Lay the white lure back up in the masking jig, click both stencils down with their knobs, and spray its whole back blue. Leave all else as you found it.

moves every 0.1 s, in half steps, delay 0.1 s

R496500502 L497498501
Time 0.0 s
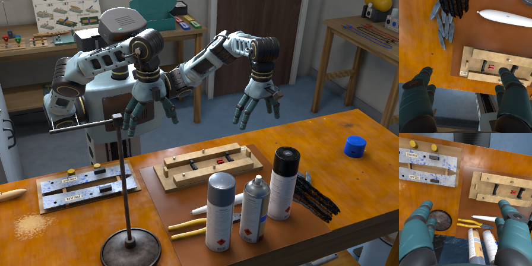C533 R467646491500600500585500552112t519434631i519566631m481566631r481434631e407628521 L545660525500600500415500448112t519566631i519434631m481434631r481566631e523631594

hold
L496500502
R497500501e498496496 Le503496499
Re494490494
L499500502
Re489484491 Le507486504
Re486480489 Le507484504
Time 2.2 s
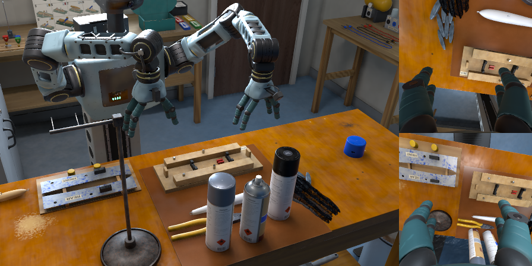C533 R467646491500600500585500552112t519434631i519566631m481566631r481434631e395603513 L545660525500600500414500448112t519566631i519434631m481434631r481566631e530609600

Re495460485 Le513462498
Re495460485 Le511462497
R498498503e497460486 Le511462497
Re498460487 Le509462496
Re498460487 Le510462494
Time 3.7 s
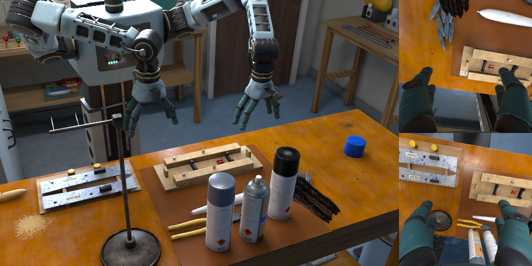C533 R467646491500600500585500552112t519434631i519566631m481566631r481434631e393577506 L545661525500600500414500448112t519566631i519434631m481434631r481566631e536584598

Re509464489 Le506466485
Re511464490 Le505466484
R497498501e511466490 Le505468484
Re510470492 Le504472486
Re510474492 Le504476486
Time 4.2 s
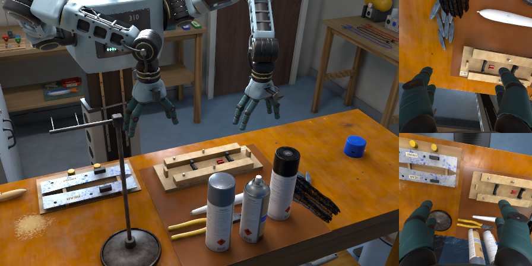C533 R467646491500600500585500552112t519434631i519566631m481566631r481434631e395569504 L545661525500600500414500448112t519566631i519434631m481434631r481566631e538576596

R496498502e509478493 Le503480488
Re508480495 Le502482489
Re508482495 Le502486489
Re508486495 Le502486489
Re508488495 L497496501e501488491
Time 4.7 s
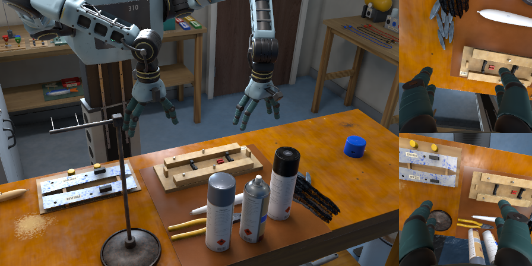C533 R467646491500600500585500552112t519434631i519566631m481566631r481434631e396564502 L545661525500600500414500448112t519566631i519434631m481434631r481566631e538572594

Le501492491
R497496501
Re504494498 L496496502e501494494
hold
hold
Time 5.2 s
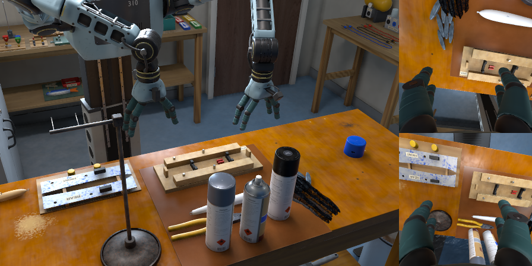C533 R467646491500600500585500552112t519434631i519566631m481566631r481434631e397561502 L545660524500600500414500448112t519566631i519434631m481434631r481566631e538569593

hold
L499498502
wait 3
B500501500
B502507498
B504517494
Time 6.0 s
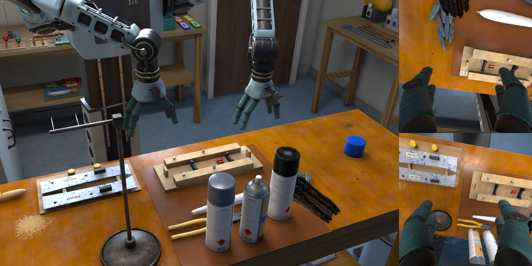C533 R467646491500600500585500552112t519434631i519566631m481566631r481434631e397561502 L545660525500600500414500448112t519566631i519434631m481434631r481566631e539569593

B507527490
B510537487
B512545485
B513551483
B515555482
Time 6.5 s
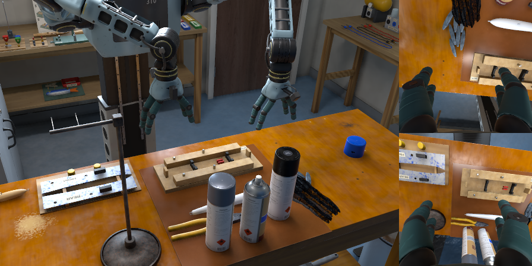C533 R481646495500600500588500548112t519434631i519566631m481566631r481434631e410561507 L560660524500600500412500452112t519566631i519434631m481434631r481566631e554569593

B516558481
B516558480
R499500502 B515556480
B514553482
B512547484
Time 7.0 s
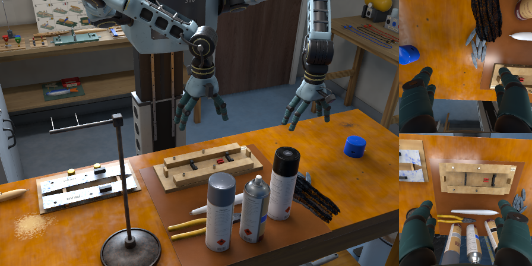C533 R504646499500600500591500541112t519434631i519566631m481566631r481434631e433561517 L585661523500600500409500459112t519566631i519434631m481434631r481566631e584569591

B510540486
B508532489
B506522493
B503512496
hold
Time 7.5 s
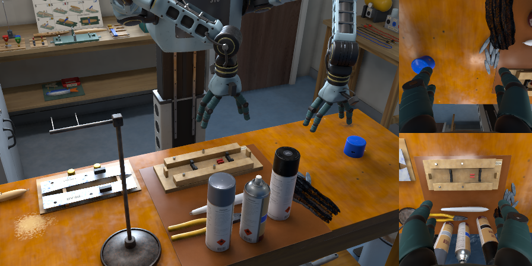C533 R518646501500600500593500538112t519434631i519566631m481566631r481434631e449561522 L600661522500600500407500463112t519566631i519434631m481434631r481566631e603569589

hold
hold
hold
hold
hold
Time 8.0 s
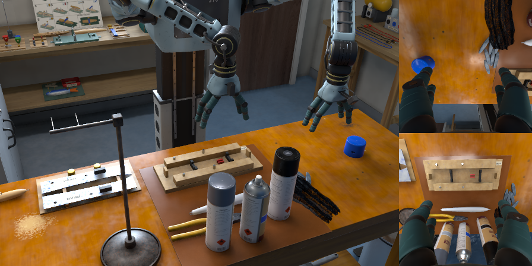C533 R517646501500600500593500537112t519434631i519566631m481566631r481434631e450561523 L599660521500600500407500463112t519566631i519434631m481434631r481566631e604569589

hold
hold
hold
R497504498500506500500t500506500i500494500m500494500r500506500 L491498504497500505500t500494500i500506500m500506500r500494500
R499510495500512500500t500512500i500488500m500488500r500512500e501518491 L488500504496500511500t500488500i500512500m500512500r500488500e516518512
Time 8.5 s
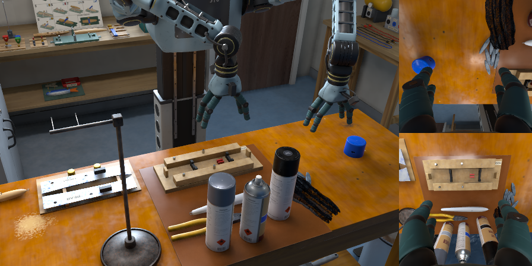C533 R517646501500600500593500537112t519434631i519566631m481566631r481434631e450561523 L599660521500600500407500463112t519566631i519434631m481434631r481566631e604569589

R500520488500524500500t500512500e500530484 L480502507493500524500t500488500i500512500m500512500r500488500e531534526
R500530481499534497500t500511500i500489500m500489500r500511500e498540480 L473504510489502533500t500489500i500511500m500511500r500489500e542548539
R498538476499542497500t500511500i500489500m500489500r500511500e497548477 L468502511485502540500t500489500i500511500m500511500r500489500e547560549
R499540474499546497500t500511500i500489500m500489500r500511500e497554477 L464502513484502542500t500489500i500511500m500511500r500489500e545568553
R498540473501548498500t500511500i500489500m500489500r500511500e502548480 L462502512483502544500t500489500i500511500m500511500r500489500e541574552
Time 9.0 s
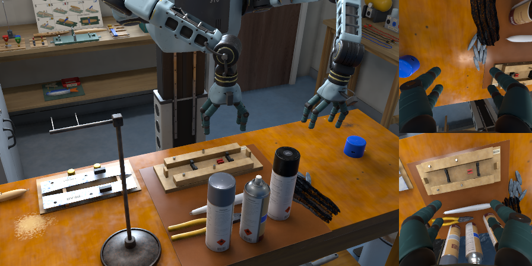C533 R518651497501600500599499517081t519452631i519549632m481549632r481451632e449566520 L594661522480598493409479464081t519548631i519450631m481450631r481550631e610576596

R498540473501548498500t500511500i500490500m500490500r500511500e505546484 L462502512482500545500t500489500i500511500m500511500r500489500e532568547
R498542473499548497500t500511500i500489500m500489500r500511500e506544485 L464504513484500546500t500489500i500511500m500511500r500489500
R498542473498546499500t500511500i500489500m500489500r500511500e509540489 L462504512484500546500t500489500i500511500m500511500r500489500
R498540473498546499500t500505500i500489500m500489500r500511500 L461504511484502546500t500495500i500510500m500510500r500490500
R498540473499546497500t500505499i500495499m500495499r500505499 L461504511482502545500t500496500i500505500m500505500r500495500
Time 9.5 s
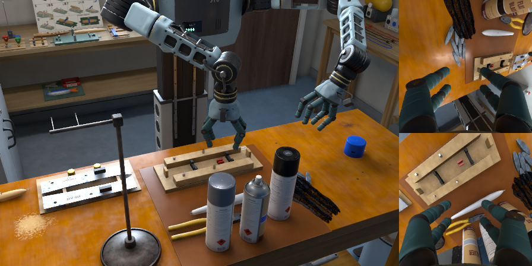C533 R518660491501600500598499482049t519469632i519534632m481534632r481466632e450576516 L585662525449584483421446469050t519531631i519466632m481466632r481534631e617588606

R500540472499548497500t500504499i500494499m500494499r500506499e511540493 L461504511482502545500t500497499i500503499m500503499r500497499
R498542473499548497500t500505499i500494499m500494499r500506499e510544492 L460504513484502546500t500491498i500511497m500511497r500489497
R498542473499548497500t500512498i500483496m500483496r500517496 L461506511484500546500t500499500i500501500m500501500r500498500
R498542473499548497500t500503500i500494499m500494499r500506499 L461506511484500546500
R499540471498548499500t500498501i500502501m500502501r500498501 L461506511484500546500t500504501r500504501
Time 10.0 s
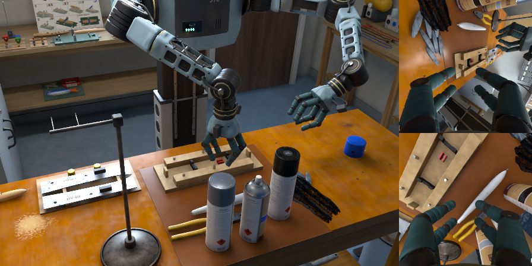C533 R518669485503600500586497449027t519478630i519521630m481521630r481479630e452583515 L577663527424560475444420478036t519526631i519474630m481474630r481526630e619597611

R499540471500548500500 L460506513482502545500
R498542473501546498500 L458506512482502545500
R499542474499546497500 L459506510482502545500
R501548470499546497500e521550503 L459506510485500545500e489538491
R504552470498546499500 L456508511485500545500e482554483
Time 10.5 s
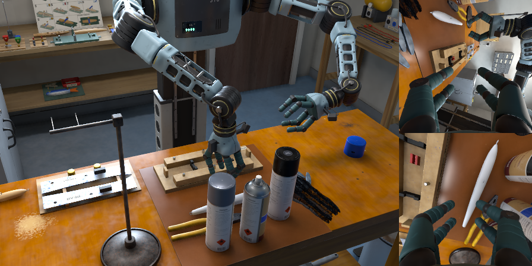C533 R518679479503600499563497422036t519474631i519526631m481526631r481474631e456590515 L568663529409529471473404489042t519529631i519471631m481471631r481529631e618608612

R506554471498544499500 L457508509485502545500
R508550475498536499500 L457508509484502546500
R506538482498526499500 L458508512484502546500
R502522489 L458506512484500546500
R499508497498506499500 L456506511483500544500
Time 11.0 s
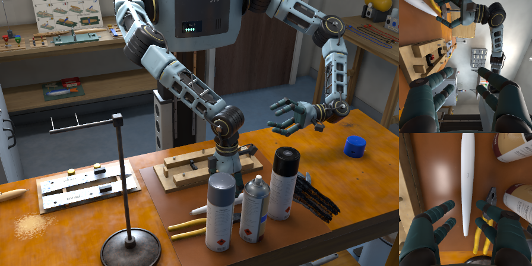C533 R520689473503600498540497408036t519474631i519526631m481526631r481474631e463601517 L560664531404494471506400500042t519529631i519471631m481471631r481529631e613620608

R497502501 L459506510484500542500
L464506509488500532500
L475502506490500524500
L484500504
hold
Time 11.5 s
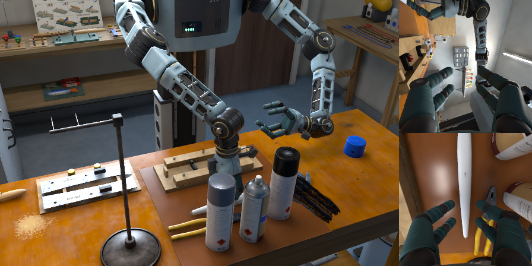C533 R520690472503600498538496408036t519474631i519526631m481526631r481474631e463602517 L553665532409467473531405510042t519529631i519471631m481471631r481529631e606631605

L496500502
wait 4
R496498502
R495496504 L495498504
hold
R495498504
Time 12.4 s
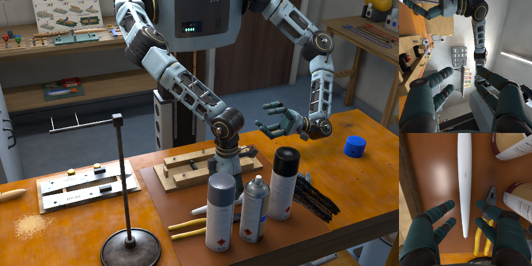C533 R520690472503600498539496408036t519474631i519526631m481526631r481474631e463602517 L552665532410466473532406510042t519529631i519471631m481471631r481529631e605632604

L496498502
hold
hold
R496502502
R499510502
R499520502
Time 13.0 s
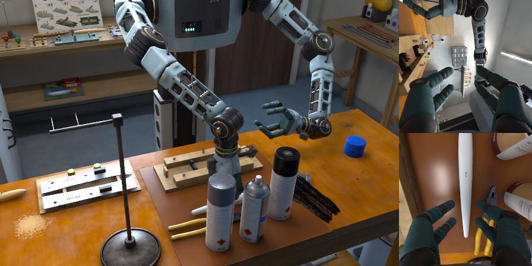C533 R520690472503600498539496408036t519474631i519526631m481526631r481474631e463602517 L552665533410466473532406510042t519529631i519471631m481471631r481529631e605632605

R501530503501500498500
R501536503
R501538503
R499532502
R499522502
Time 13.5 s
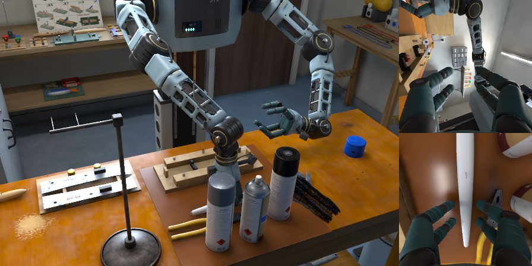C533 R520697472504600498539497408036t519474631i519526631m481526631r481474631e466607519 L552665533410466473532406510042t519529631i519471631m481471631r481529631e605632605

R499512502
hold
hold
hold
Rt500505500i500495500m500495500r500505500
hold
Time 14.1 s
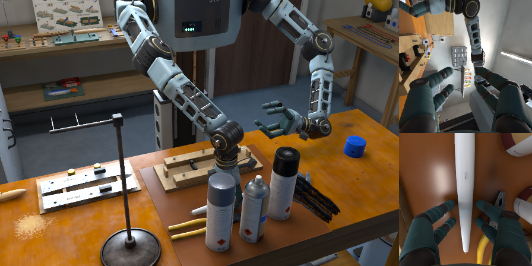C533 R520699472504600498539497408036t519474631i519526631m481526631r481474631e467610520 L552665533410466473532406510042t519529631i519471631m481471631r481529631e605632605

Rt500505500i500495500m500495500
R496500502t500505500i500494500m500494500r500505500
Rt500505500i500495500m500495500r500505500
Rt500505500i500495500m500495500r500505500
Ri500499500m500495500r500505500
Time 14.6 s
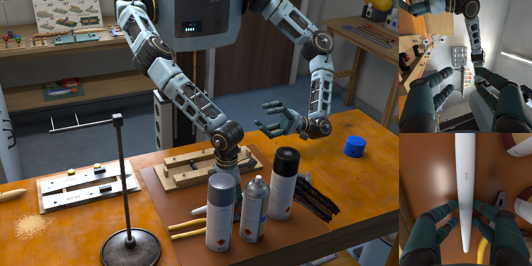C533 R520699472504600498538497408022t519481631i519519631m481519631r481479631e467610520 L552665533410466473532406510042t519529631i519471631m481471631r481529631e605632605

Rt500500499m500497500r500505500
Rm500500499r500505500
Rt500504499i500495499m500496499r500503499
Rt500509498i500488496m500489496r500510496
Rt500513496i500482493m500482493r500516493
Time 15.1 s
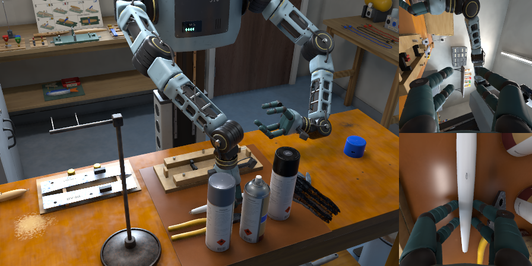C533 R520699472504600498538497408021t519482631i519519632m481518631r481482632e467610520 L552665533410466473532406510042t519529631i519471631m481471631r481529631e605632605

R497498501t500513496i500480492m500480492r500518493
R496488502499500497500t500512495
R496474502498498496500
R497454505497494493500
R497438510494490490500
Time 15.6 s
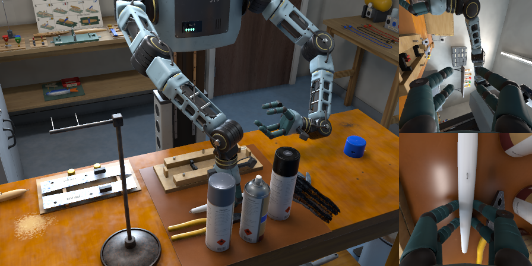C533 R520698472505600498539496408018t519484631i519518631m481516631r481484631e466609519 L552665533410466473532406510042t519529631i519471631m481471631r481529631e605632605

R494430518491482483500e435436473
R495430525490476478500e425430478
R494434534489472472500e417438483
R494438538487470471500
R494440541486468468500
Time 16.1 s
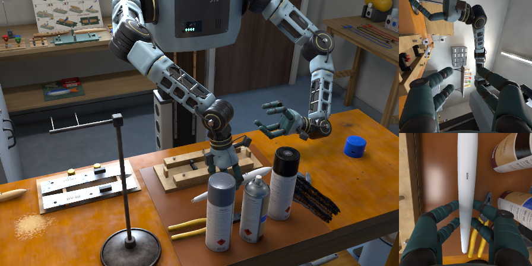C533 R520685475517598492549485414018t519484631i519518631m481516631r481484631e452595514 L552665533410466473532406510042t519529631i519471631m481471631r481529631e605632605

R496442542486468468500
R496442542486468468500
R496444542486468468500
R497446540486466468500
R495450539486466468500
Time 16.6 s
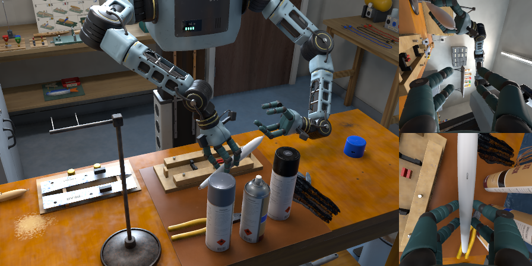C533 R520672483541590489561463430018t519484631i519518631m481516631r481484631e433588514 L552665533410466473532406510042t519529631i519471631m481471631r481529631e605632604

R495460536486468468500
R496468535485468470500
R496476530485468470500 L499498502
R499478530485468467500
R498480531486468468500
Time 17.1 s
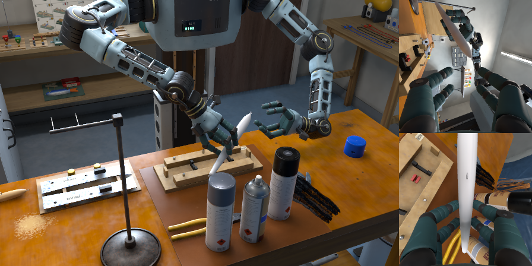C533 R520664491562578492565442451018t519484631i519518631m481516631r481484631e419590518 L552665533410466473532406510042t519529631i519471631m481471631r481529631e605632604

R498480531485468467500
R496480530483466469500
R497480528485466467500
R497480528485468467500 L495498501
R497480528485468467500 L489496498
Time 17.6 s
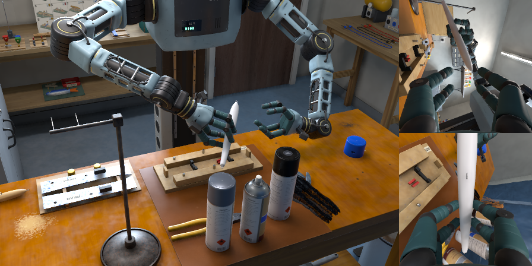C533 R521659497579561501559424474018t519484631i519518631m481516631r481484631e409600522 L552665533410466473532406510042t519529631i519471631m481471631r481529631e605632604

R497478528483468469500 L467488492
R497480528483466469500 L444478485502502501500e501500487
R499480530485466467500 L417468476e498500480
R500480528485468467500 L399462470e492502474
R500480523487472471500 L393456469e486502473
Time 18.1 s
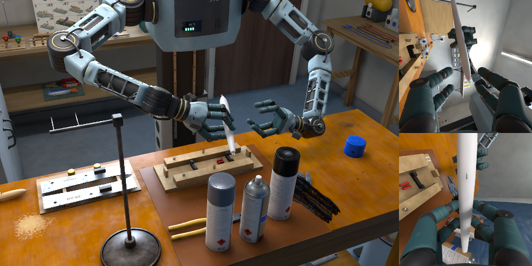C533 R520655503589543516544410496018t519484631i519518631m481516631r481484631e405612527 L544662530410466474533406509042t519529631i519471631m481471631r481529631e604632603

R499484521488478477500 L396458471e481504470
R500490516492486486500 L408464475e480506472
L423470480e480506474
R501498505499496497500 L445478486e485504479
L464484490
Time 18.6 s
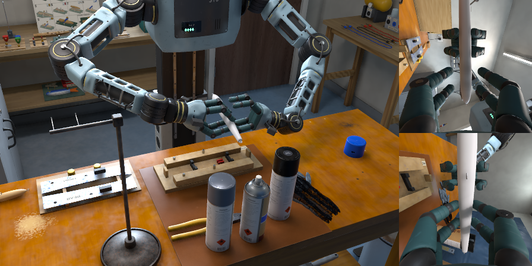C533 R520652507591531526530405508018t519484631i519518631m481516631r481484631e405617529 L523654524410466474533406509042t519529631i519471631m481471631r481529631e601633597

L481492496
hold
hold
L500498504
hold
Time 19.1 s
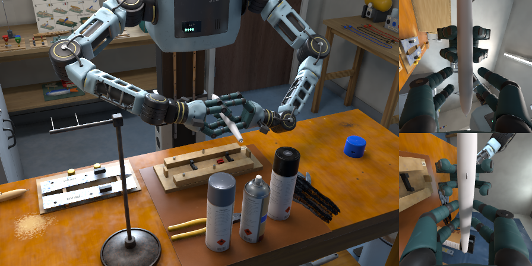C533 R521652507591530527529405508018t519484631i519518631m481516631r481484631e406617529 L518652522410466474533406509042t519529631i519471631m481471631r481529631e600633595

hold
hold
hold
R501498503 L502500504
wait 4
R501500503 Lt500495500i500506500m500506500r500495500
hold
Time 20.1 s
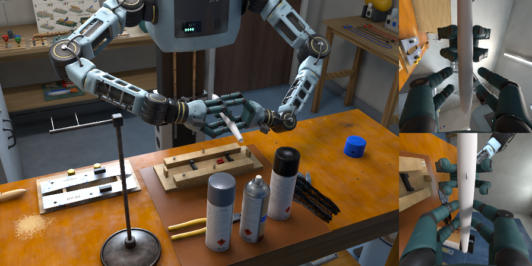C533 R521652507591530527529405508018t519484631i519518631m481516631r481484631e406617529 L519653522410466474533406509042t519529631i519471631m481471631r481529631e600633596

Rt500511497i500480492r500517493 Lt500495500r500495500
R501498503 Lt500495500i500506500m500506500r500495500
Lt500495500i500506500m500506500r500495500
Lt500495500i500506500m500506500r500495500
Lt500495500i500506500m500506500r500495500
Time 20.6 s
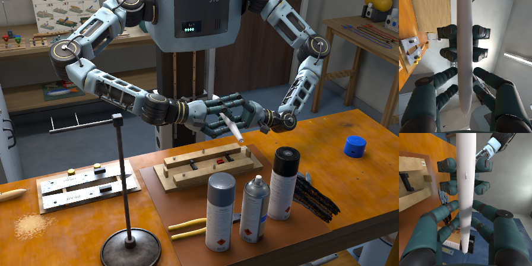C533 R521652507591530527529405508018t519483631i519517631m481515631r481483631e406617529 L519653522410466474533406509025t519520631i519479631m481480631r481522631e600633596

Lt500495500i500501500m500501500r500495500
Lt500497499i500505498m500505498r500496499
Lt500494497i500512495m500512495r500490496
Lt500490496i500519493m500519493r500485494
Lt500490496i500518493m500518493r500484494
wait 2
Rt500506498i500490497m500491497r500509497 L501498503
Rt500499500i500499500m500501500r500501500
Rt500498500i500502500m500502500r500498500
Rt500496500i500504500m500504500r500496500
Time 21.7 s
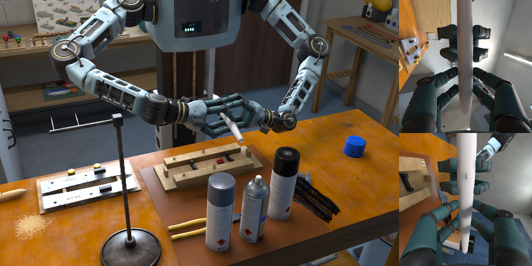C533 R521652507591530527529405508020t519482631i519519632m481517631r481482631e406617529 L519653522410466474533406509020t519518631i519482631m481482631r481519631e600633596

Rt500493500i500507500m500508500r500493500
Ri500506500r500493500
Rt500496500i500503500m500505500r500496500
Rt500499500
R493496500
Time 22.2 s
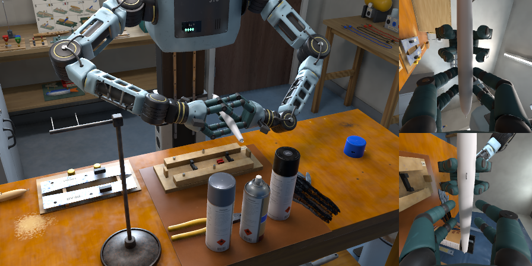C533 R521652507591530527529405508034t519475632i519525632m481524631r481475631e406617529 L519652522410466474533406509020t519518631i519482631m481482631r481519631e600633596

R482494499
R463488492499502502500
R439484485501504503500 L499498502498500499500
R421488481504510509500 L499502502497504493500
R410498479509518517500 L500506500492508486500
